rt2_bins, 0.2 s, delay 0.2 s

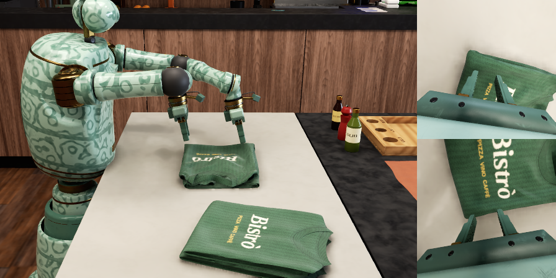R 425 12 87, 20 -5 -98, 0 -100 5, 47. L 632 16 76, 23 -6 -97, 0 -100 7, 38. Base. Camera 493 -1679 728, 1 93 -36, 100 -1 0

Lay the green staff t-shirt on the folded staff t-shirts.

0 132 141 121 121 129 127 139 131 139 125 124 130 128 139 128 128 128
